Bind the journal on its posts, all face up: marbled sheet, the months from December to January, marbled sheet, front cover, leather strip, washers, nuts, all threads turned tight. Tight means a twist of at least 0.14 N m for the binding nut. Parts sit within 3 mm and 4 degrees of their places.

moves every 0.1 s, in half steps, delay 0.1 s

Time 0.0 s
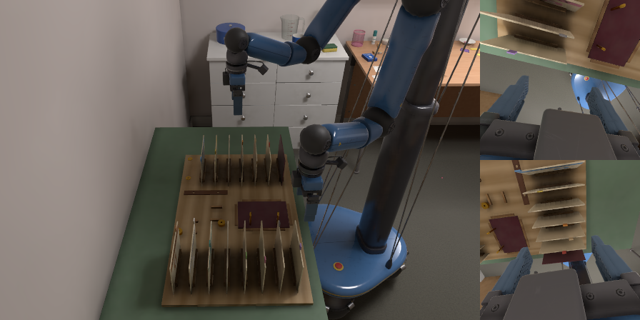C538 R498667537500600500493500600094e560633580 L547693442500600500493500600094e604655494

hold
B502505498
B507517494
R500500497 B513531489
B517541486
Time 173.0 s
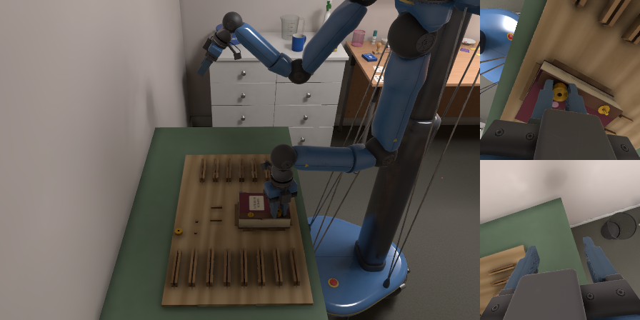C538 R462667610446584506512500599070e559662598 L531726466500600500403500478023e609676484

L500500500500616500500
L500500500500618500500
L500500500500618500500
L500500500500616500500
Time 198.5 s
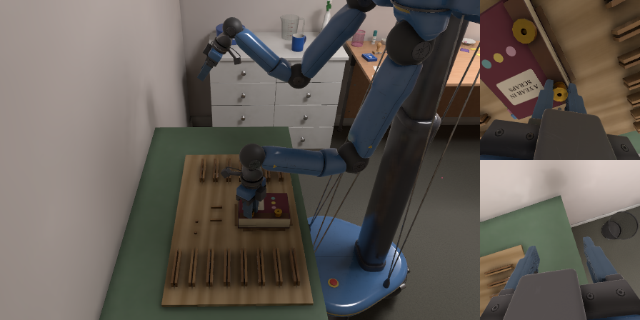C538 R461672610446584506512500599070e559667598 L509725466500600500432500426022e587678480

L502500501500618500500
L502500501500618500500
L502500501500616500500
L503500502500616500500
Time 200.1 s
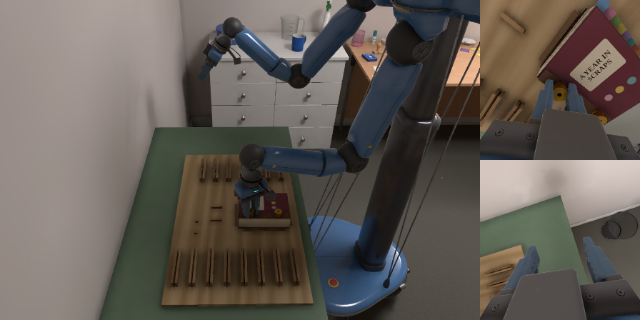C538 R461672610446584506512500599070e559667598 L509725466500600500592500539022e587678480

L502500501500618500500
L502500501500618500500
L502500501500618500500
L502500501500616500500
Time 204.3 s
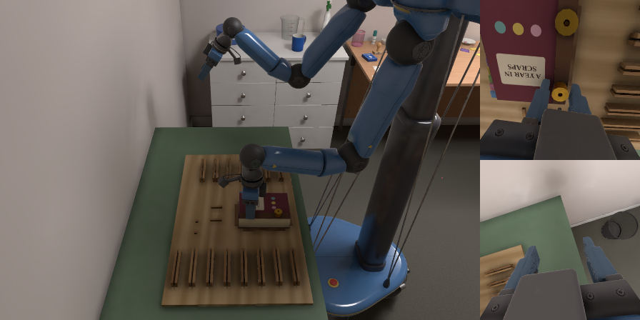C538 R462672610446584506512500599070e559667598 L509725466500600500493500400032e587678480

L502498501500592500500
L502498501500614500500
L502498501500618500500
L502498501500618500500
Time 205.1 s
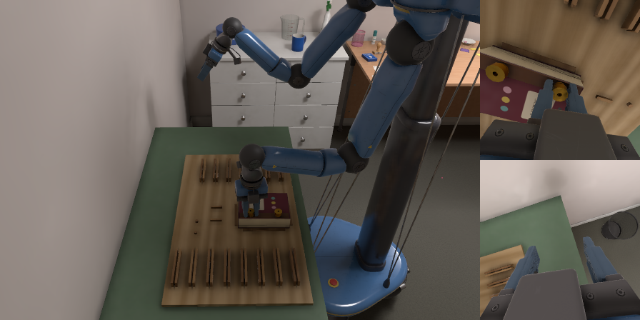C538 R461672610446584506512500599070e559667598 L509725466500600500400500494024e587678480

L502498501500618500500
L502498501500618500500
L503498502500618500500
L503498502500618500500
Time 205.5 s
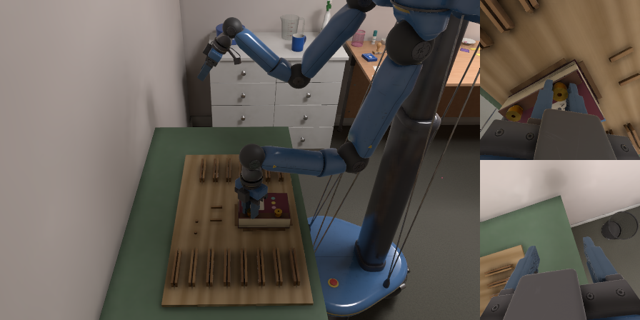C538 R461672610446584506512500599070e559667598 L509725466500600500433500574024e587678480

L503500502500618500500
L503498502500616500500
L502498501500616500500
L502498501500618500500
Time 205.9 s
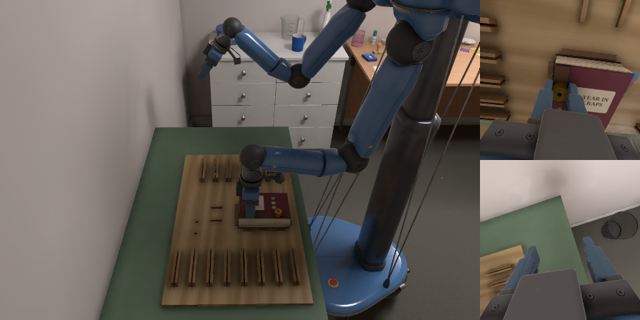C538 R461672610446584506512500599070e559667598 L509725466500600500516500599024e587678480

L502498501500618500500
L503498500500616500500
L503498500500618500500
L502498501500618500500
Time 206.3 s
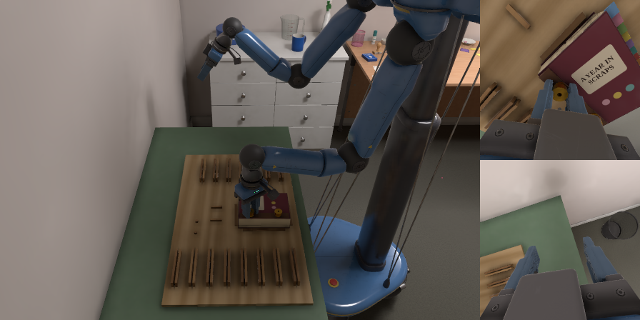C538 R461672610446584506512500599070e559667598 L509725466500600500587500549024e587678480

L502498501500616500500
L502498501500616500500
L502498501500618500500
L502498501500618500500
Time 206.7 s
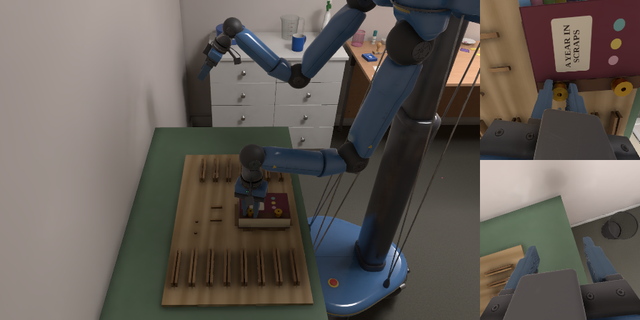C538 R461672610446584506512500599070e559667598 L509725466500600500593500463024e587678480

L502498501500610500510
L502498501500574500509
L502498501500534500500
hold
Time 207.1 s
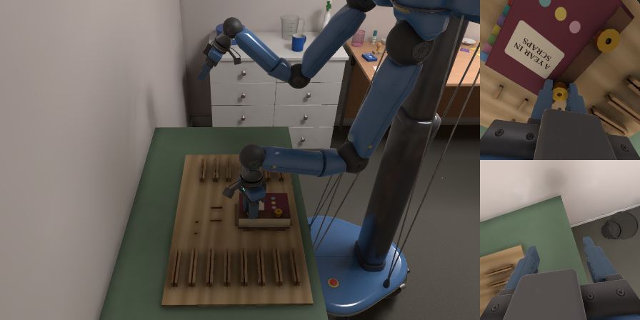C538 R461672610446584506512500599070e559667598 L509725466500600500542500409028e587678480

L500500500
hold
hold
hold
hold
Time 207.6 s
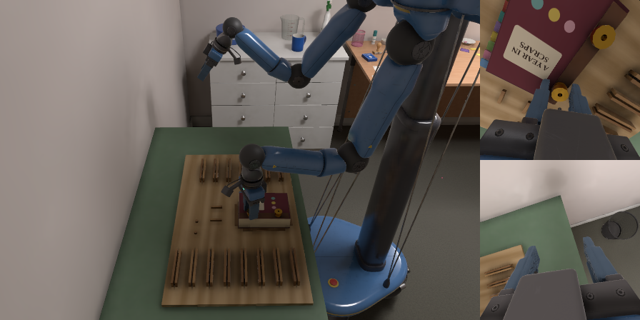C538 R462672610446584506512500599070e559667598 L509725466500600500538500407033e587678480

L500498500500452500500
L500498500500402500500
L500500500500384500500
L500500500500382500500
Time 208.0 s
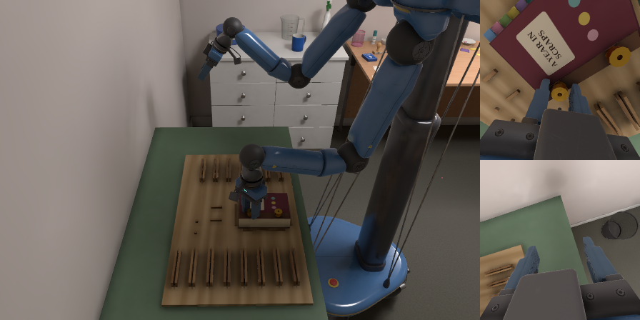C538 R462672610446584506512500599070e559667598 L509725466500600500576500435033e587678480

L502500501500382500500
L502500501500384500500
L500500500500384500500
L500498500500384500500
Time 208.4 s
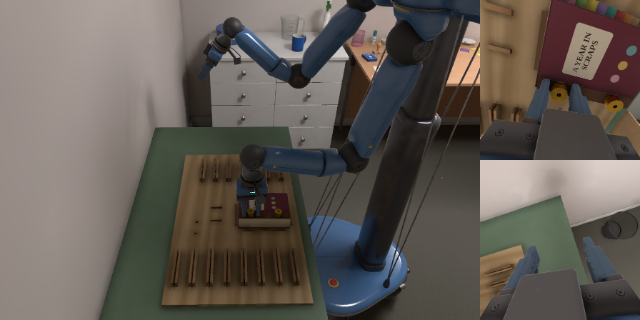C538 R462672610446584506512500599070e559667598 L509725466500600500598500519033e587678480

L500498500500382500500
L500500500500382500500
L501500498500384500500
L501500498500384500500
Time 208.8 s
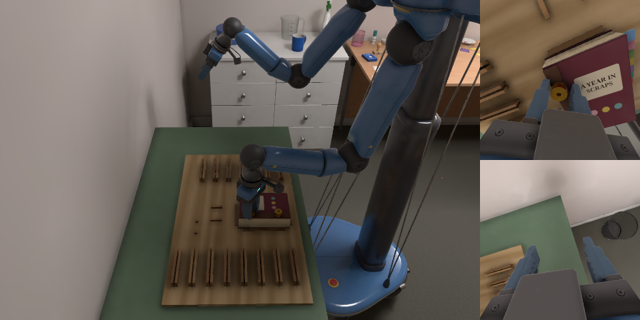C538 R462672610446584506512500599070e559667598 L509725466500600500547500589033e587678480

L500500500500382500500
L500500500500382500500
L500498500500384500500
L500498500500384500500
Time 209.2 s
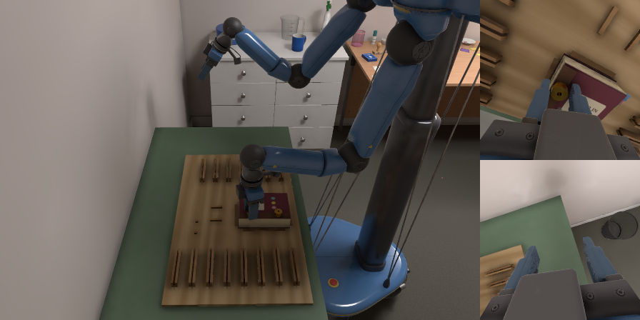C538 R462672610446584506512500599070e559667598 L509725466500600500460500592033e587678480

L500500500502382501500
L502500501502382501500
L502500501500384500500
L500498500500384500500
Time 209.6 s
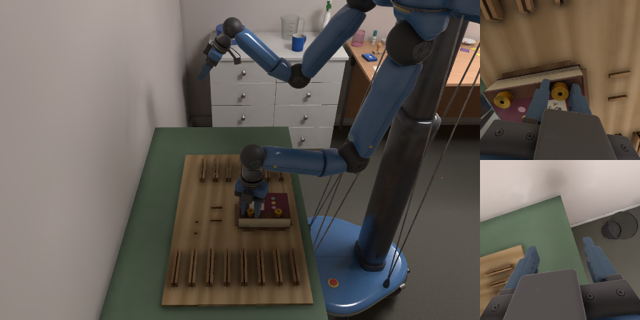C538 R462672610446584506512500599070e559667598 L509725466500600500403500526033e587678480

L500498500500382500500
L500500500500382500500
L500500500500384500500
L500500500502384501500
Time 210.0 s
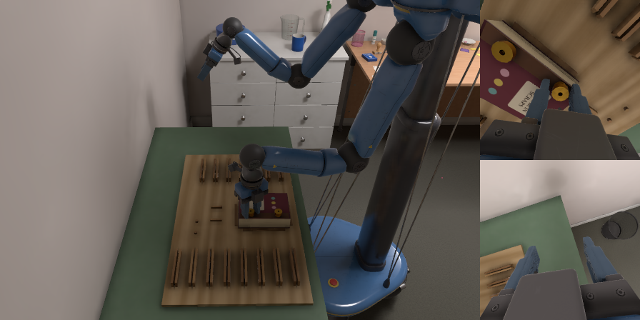C538 R462672610446584506512500599070e559667598 L509725466500600500419500441033e587678480

L500500500502384501500
L500500500500390500467
L500498500500426500500
L502498501500474500500
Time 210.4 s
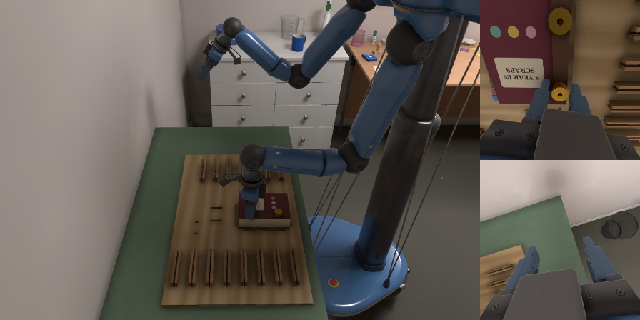C538 R462672610446584506512500599070e559667598 L509725466500600500489500401033e587678480

L502500501500538500500
L502500501500592500500
L502500501500614500500
L502500501500618500500
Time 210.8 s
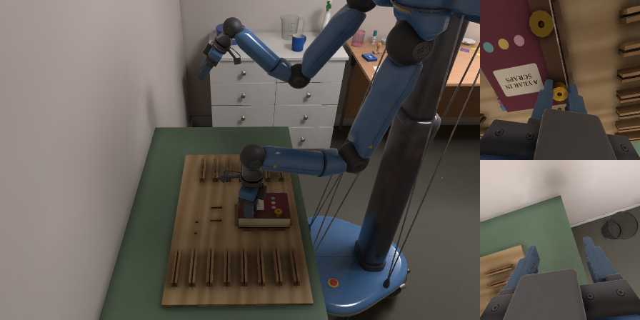C538 R461672610446584506512500599070e559667598 L509725466500600500452500413023e587678480

L502500501500618500500
L502500501500618500500
L502500501500618500500
L502500501500616500500
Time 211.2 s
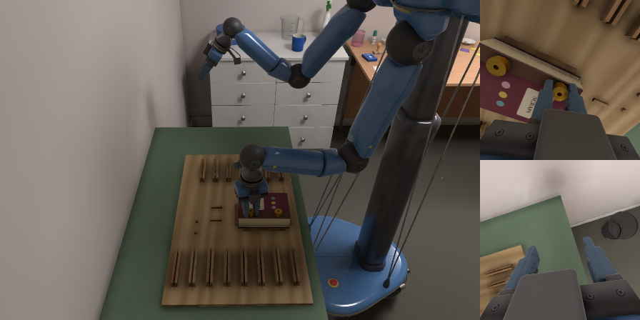C538 R461672610446584506512500599070e559667598 L509725466500600500401500484023e587678480

L502500501499616502500
L502500501499618502500
L502500501500618500500
L502500501500618500500
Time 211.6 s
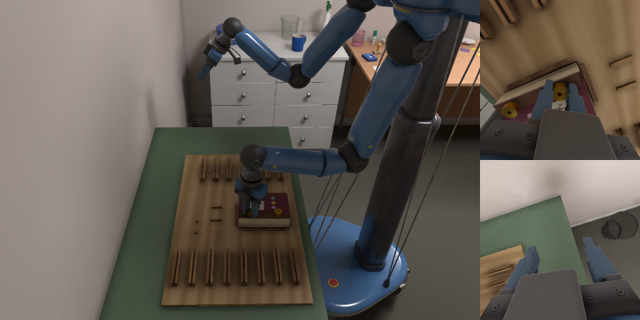C538 R461672610446584506512500599070e559667598 L509725466499600500425500567023e587678480

L502500501500618500500
L502500501500616500500
L502500501500616500500
L502500501498618499500
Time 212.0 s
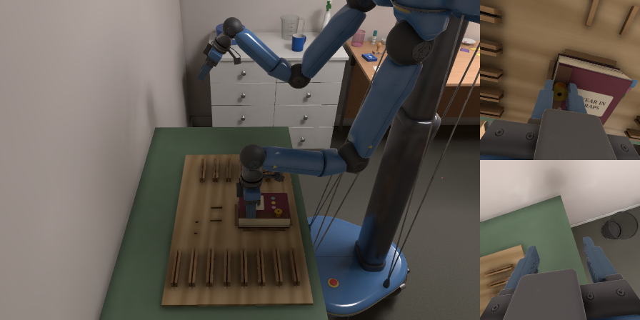C538 R461672610446584506512500599070e559667598 L509725466499600500505500600023e587678480

L502500501498618499500
L502500501500618500500
L502500501500618500500
L502500501500616500500
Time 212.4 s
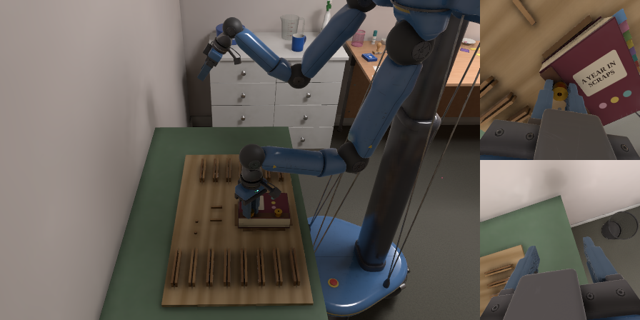C538 R461672610446584506512500599070e559667598 L509725466500600500581500558023e587678480

L502500501500616500500
L502500501500618500500
L502500501500618500500
L502500501500616500500
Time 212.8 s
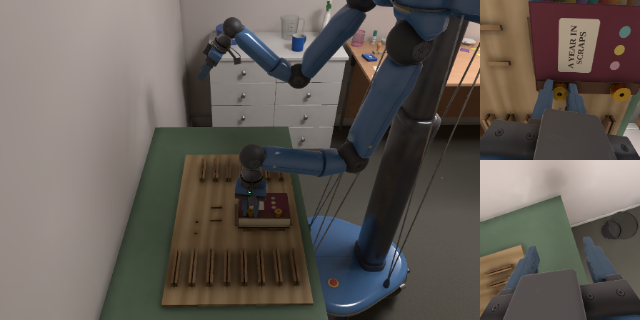C538 R461672610446584506512500599070e559667598 L509725466500600500596500473023e587678480

L502500501500618500500
L502500501500610500510
L502500501500574500509
L502500501500534500500
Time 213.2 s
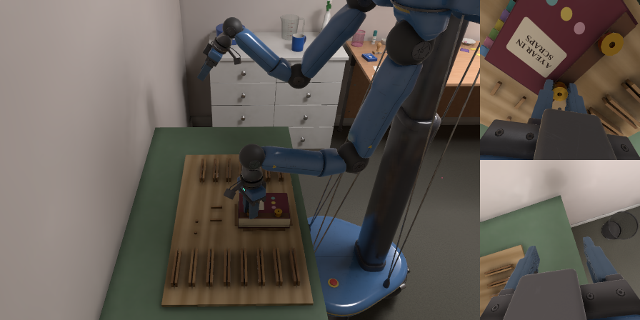C538 R461672610446584506512500599070e559667598 L509725466500600500545500411023e587678480

L502500501500510500500
hold
hold
hold
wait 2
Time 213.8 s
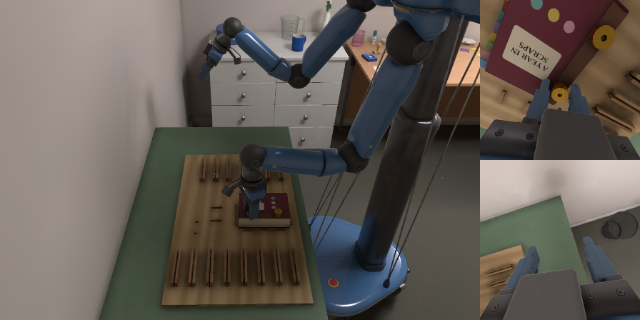C538 R462672610446584506512500599070e559667598 L509726466500600500538500407032e587678480

L500500500500452500500
L500500500500402500500
L500498500500384500500
L500498500500382500500
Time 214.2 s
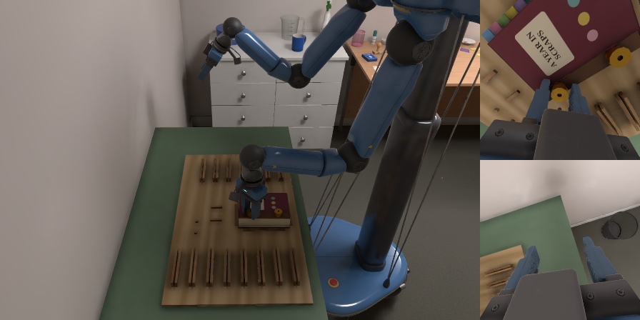C538 R462672610446584506512500599070e559667598 L509726466500600500576500435032e587678480

L500500500500384500500
L500500500500384500500
L501500498500382500500
L501500498500382500500
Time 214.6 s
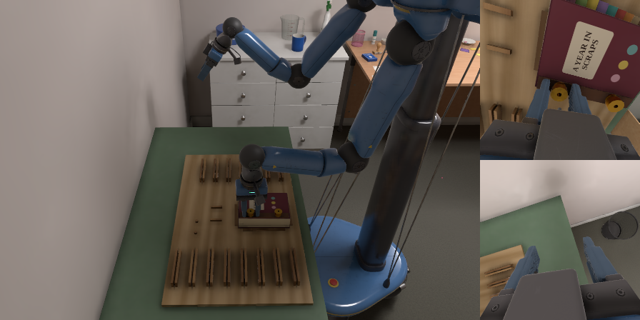C538 R462672610446584506512500599070e559667598 L509726466500600500598500518032e587678480

L500500500500382500500
L500498500500382500500
L500498500500384500500
L502500501500384500500
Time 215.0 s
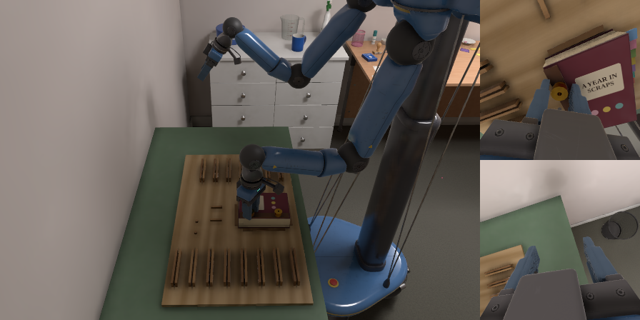C538 R462672610446584506512500599070e559667598 L509725466500600500547500588032e587678480

L502500501500382500500
L500500500500382500500
L500500500500384500500
L500498500500384500500
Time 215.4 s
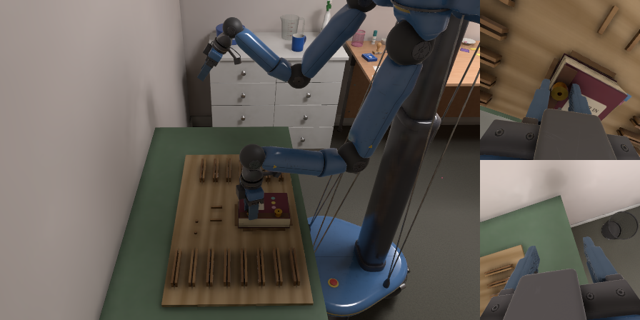C538 R462672610446584506512500599070e559667598 L509726466500600500460500592032e587678480

L500498500500382500500
L500500500500382500500
L500500500502384501500
L500500500502384501500
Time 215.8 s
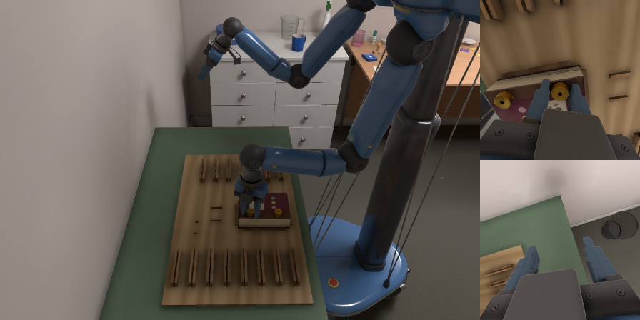C538 R462672610446584506512500599070e559667598 L509726466500600500404500526032e587678480

L502500501500382500500
L500500500500382500500
L500498500500384500500
L500498500500382500500
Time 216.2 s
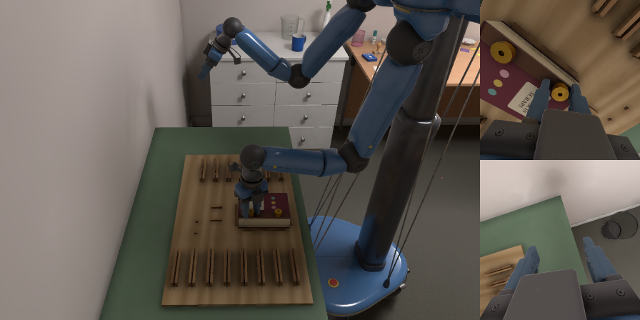C538 R462672610446584506512500599070e559667598 L509726466500600500419500441032e587678480

L500500500500382500500
L500500500500390500468
L500500500500428500500
hold
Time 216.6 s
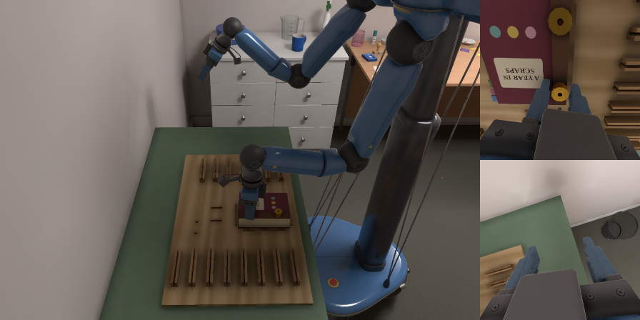C538 R462672610446584506512500599070e559667598 L509726466500600500489500401032e587678480

L500498500500538500500
L502498501500592500500
L502498501500614500500
L502498501500618500500
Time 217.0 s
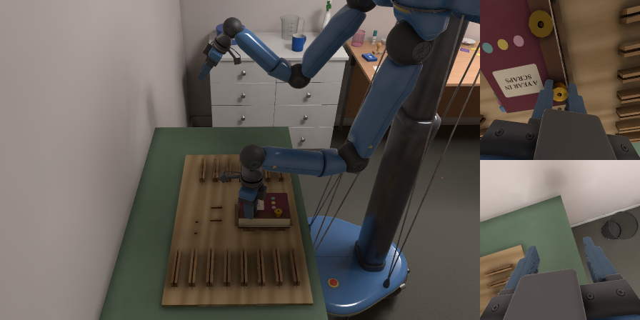C538 R461672610446584506512500599070e559667598 L509726466500600500451500413023e587678480

L502498501500618500500
L502498501500616500500
L502500501500616500500
L502500501500618500500
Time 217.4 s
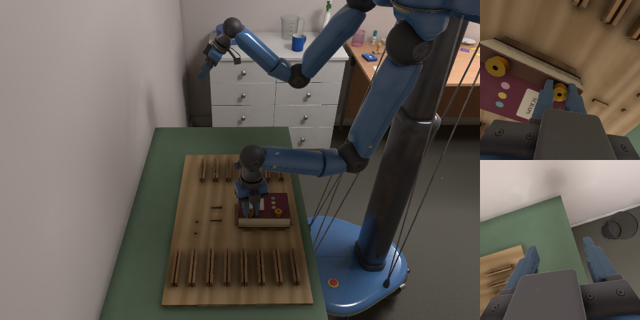C538 R461672610446584506512500599070e559667598 L509726466500600500401500483022e587678480

L502500501500618500500
L502500501500618500500
L502498501500618500500
L502498501500616500500
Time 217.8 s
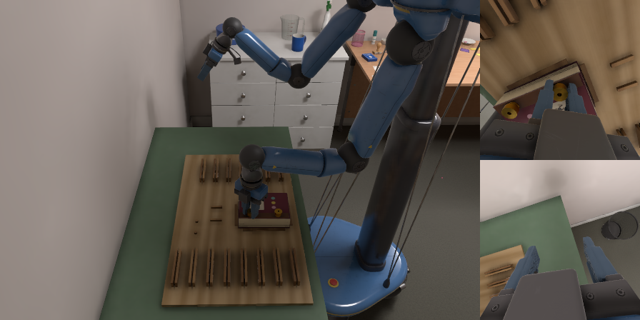C538 R461672610446584506512500599070e559667598 L509726466500600500426500567022e587678480

L502498501500616500500
L502498501500618500500
L502500501500618500500
L502500501500616500500
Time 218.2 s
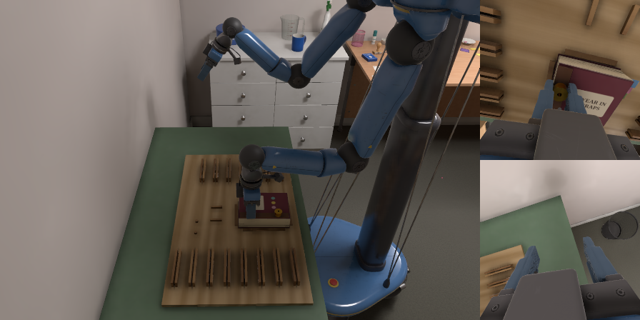C538 R461672610446584506512500599070e559667598 L509726466500600500506500600022e587678480

L502498501500618500500
L502498501500618500500
L503498500500618500500
L503498500500616500500
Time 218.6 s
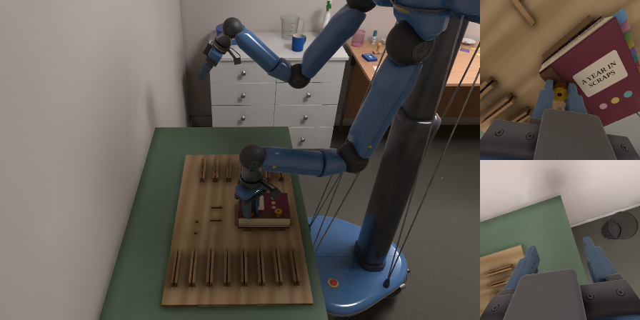C538 R461672610446584506512500599070e559667598 L509726466500600500582500558022e587678480

L502500501500616500500
L502500501500618500500
L502500501500618500500
L502500501500616500500
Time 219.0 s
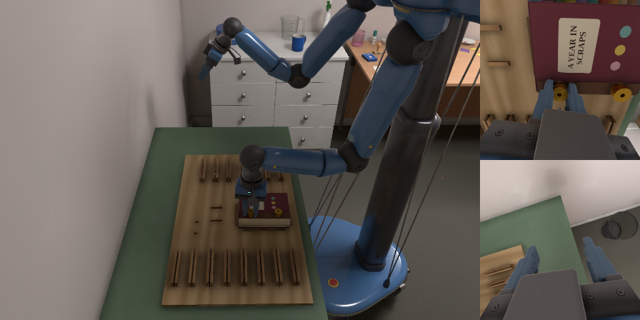C538 R462672610446584506512500599070e559667598 L509726466500600500596500473022e587678480

L502498501500616500500
L502498501500610500510
L502498501500574500500
L500498500500534500500
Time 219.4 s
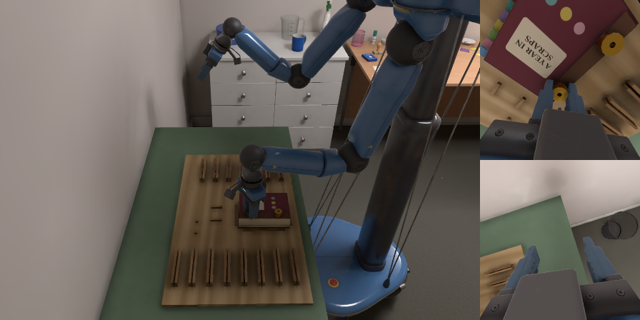C538 R461672610446584506512500599070e559667598 L509726466500600500545500411022e587678480

L500498500500512500500
hold
L500500500
hold
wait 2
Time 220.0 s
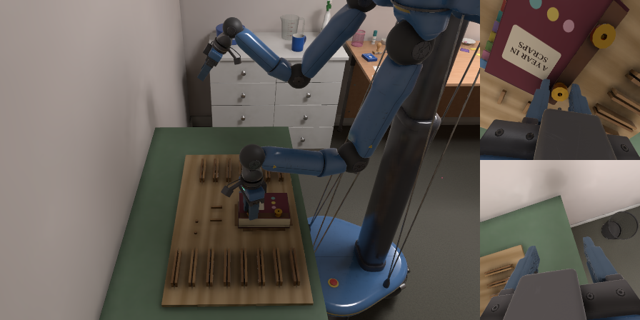C538 R462672610446584506512500599070e559667598 L509726466500600500537500407032e587678480

L502500501500452500500
L500500500500406500500
L500498500500392500500
L500498500500388500500
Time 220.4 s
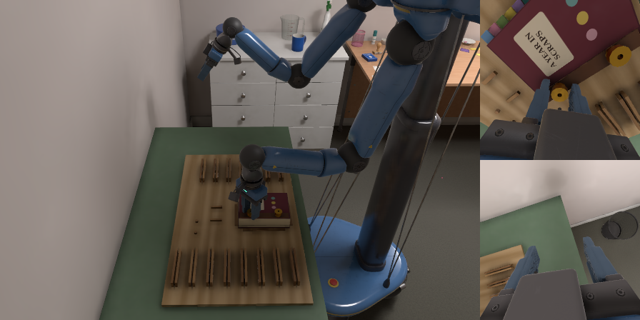C538 R462672610446584506512500599070e559667598 L509726466500600500574500433032e587678480

L500500500500388500500
L500500500500390500500
L500500500500390500500
L500500500500388500500
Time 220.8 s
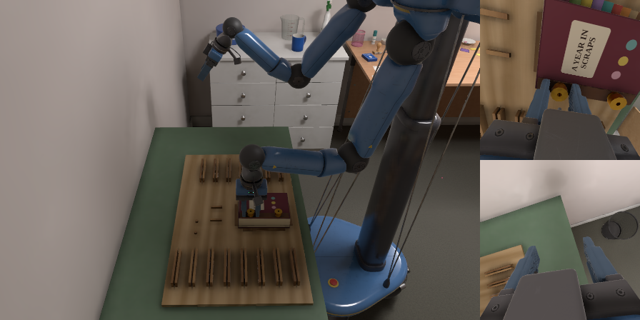C538 R462672610446584506512500599070e559667598 L509726466500600500599500511032e587678480

L501500498500388500500
L501498498500390500500
L502498501500390500500
L502500501500396500468
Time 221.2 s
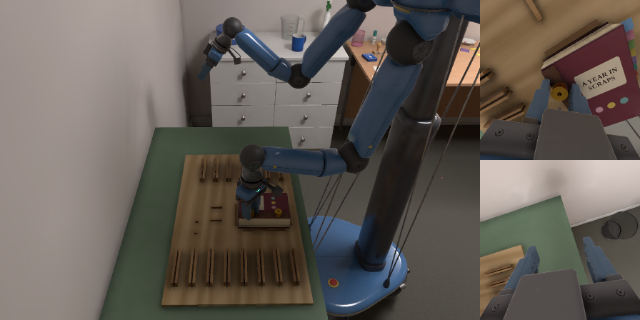C538 R462672610446584506512500599070e559667598 L509726466500600500557500582032e587678480

L500500500500430500500
L500500500500476500500
L500498500500536500500
L500500500500588500500
